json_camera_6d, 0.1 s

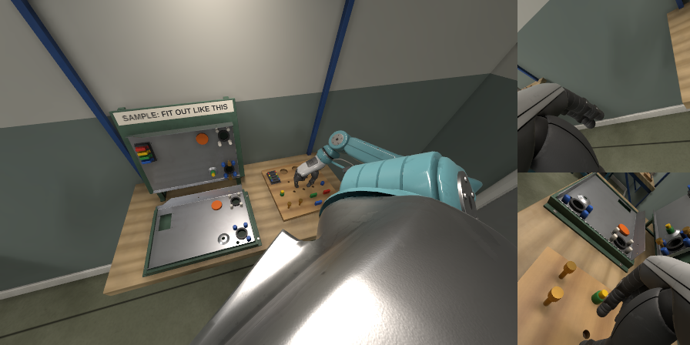R 183 52 715, -1 70 72, -99 8 -8, 19, tips 15 23 125, 15 70 126, 7 43 74. L -447 334 204, 0 69 72, 76 46 -45, 96, tips 15 12 123, 21 -106 124, 4 -106 125. Base. Head -50 46. Camera 633, 0 -69 -72
{"right": {"position": [0.183, 0.052, 0.715], "rotation": [0.114, 0.711, -0.694, -0.993, 0.077, -0.084], "gripper": 0.019, "thumb": [0.015, 0.023, 0.125], "index": [0.015, 0.070, 0.126], "middle": [0.007, 0.043, 0.074]}, "left": {"position": [-0.447, 0.334, 0.204], "rotation": [0.646, -0.551, 0.529, 0.763, 0.463, -0.450], "gripper": 0.096, "thumb": [0.015, 0.012, 0.123], "index": [0.021, -0.106, 0.124], "middle": [0.004, -0.106, 0.125]}, "base": [0.000, 0.000, 0.000], "head": [-0.869, 0.804]}

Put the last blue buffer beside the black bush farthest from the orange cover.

{"right": {"position": [0.228, 0.033, 0.734], "rotation": [0.053, 0.720, -0.692, -0.999, 0.040, -0.035], "gripper": 0.019, "thumb": [0.015, 0.023, 0.125], "index": [0.015, 0.070, 0.126], "middle": [0.007, 0.043, 0.074]}, "left": {"position": [-0.447, 0.334, 0.204], "rotation": [0.646, -0.550, 0.529, 0.763, 0.463, -0.450], "gripper": 0.096, "thumb": [0.015, 0.012, 0.123], "index": [0.021, -0.106, 0.124], "middle": [0.004, -0.106, 0.125]}, "base": [0.000, 0.000, 0.000], "head": [-0.869, 0.804]}
